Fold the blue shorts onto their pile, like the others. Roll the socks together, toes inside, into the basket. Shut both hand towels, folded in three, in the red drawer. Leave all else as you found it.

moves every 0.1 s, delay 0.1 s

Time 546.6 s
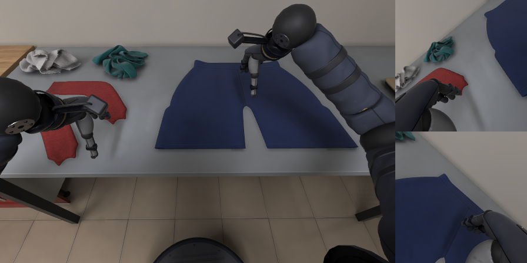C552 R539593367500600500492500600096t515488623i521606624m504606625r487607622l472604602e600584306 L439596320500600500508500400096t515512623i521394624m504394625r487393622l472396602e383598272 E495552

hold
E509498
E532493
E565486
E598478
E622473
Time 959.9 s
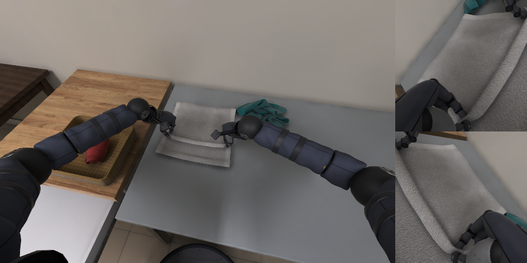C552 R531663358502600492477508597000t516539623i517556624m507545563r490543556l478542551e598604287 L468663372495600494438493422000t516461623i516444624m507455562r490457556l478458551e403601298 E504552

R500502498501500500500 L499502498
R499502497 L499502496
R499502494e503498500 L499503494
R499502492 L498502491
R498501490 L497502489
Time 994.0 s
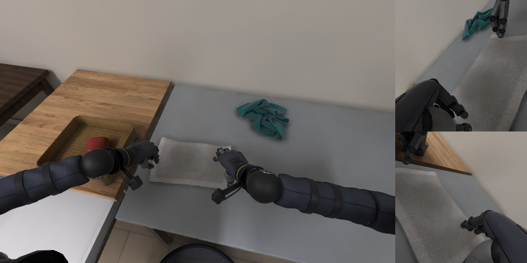C552 R522651320495599515465485592096t515488623i521602626m504606625r487607622l472604603e612605270 L461651329509599512442515420010t514472627i517437628m506456589r490462573l480463562e373593265 E504552

Rl501499501 Lt501526495i504473495m500456516r498437527l491434527
Ll494450506
Rl501500500 Lm500489499r501484498l498476495
Rl500501500 Lr500494499l500493497
Rt500501500i500502499m500499500r500498500l499500500 Lt500498501i500501501m500497500r500499500l500496498
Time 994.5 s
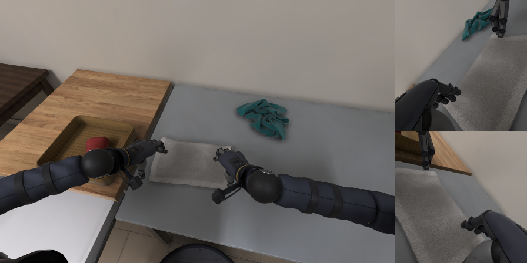C552 R522651320495599515465485592096t515488623i521602626m504606625r487607622l473604603e612605270 L461651329509599512442515420096t515513622i521394624m504396626r488396622l472400605e373593265 E504552

R500500499t500505501i500500501m500498500 L500500499m500501500l500497499
Rt500502501m500496500r500497500l500498501 L500501498t500495502i500503501m500504500r500504500l500499500
R499501498t500505502i500501500m500499501r500497500l500498501 L500501497t500492502i500504501m500500499
R499502497t500505501i500497500m500496501r500496500 L500502496t500488503i500506502m500501500r500505500l500504502
R499502497499500500500m500495500r500495500l500499501 L499502496499499501500t500496500i500505500m500505500r500504500
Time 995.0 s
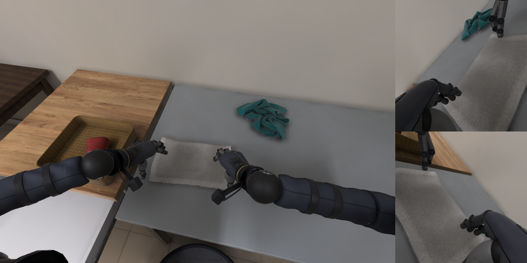C552 R522651320495599515465485592095t515492624i521601625m504604626r487603622l472602603e612606270 L461651328509599512442515420094t515507625i521399625m504396625r487398622l472400604e373593264 E504552

R499502497i500496500m500492500r500495500l500496502 L499502496i500504500m500505500r500505500l500504502
R499502497i500497500m500496500r500495500l501494503 L500502496t500502498i500502499m500505500r500505500
R499502497t500505500i500497500m500496500r500495500l501493503 L500503496t500498499i500503499m500505500r500505500l500504502
R498502497t500507500i500497500m500496500r500495500l500494503 L499503495t500496500i500504500m500505500r500505500
R498502496499499500500t500494499i500493500m500492500r500495500l500493503 L499502495499500501500t500494500i500505500m500508500r500505500l500504502
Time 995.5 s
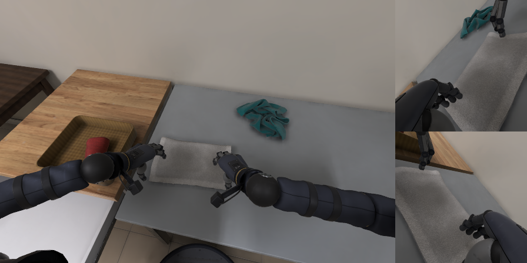C552 R521652318495599514465485592083t515498626i521595626m504596626r487596622l472596606e612606269 L461652326508599511443513419083t515502624i521405625m504403625r488405622l472405607e373594263 E504552

R499502496t499495499i500499500m500499500r500495500l500497501 L500502496499499501500t500494500i500506500m500505500r500505500l500503501
R499502497t500503500i500497500m500498499r500495500l500497501 L500502496t500491500i500508500m500508500r500505500l500504501
R499503497t500507500i500496500m500495500r500495500l500496500 L500502495t500495500i500505500m500505500r500505500l500504500
R499502497499500499500t500509500i500490500m500491500r500491500l500493500 L500502495t500492500i500505500m500508500r500505500l500506500
R499502497t500508499i500490499m500489500r500495500l500494499 L499503496499500500500t500496500i500505500m500505500r500505500l499504499
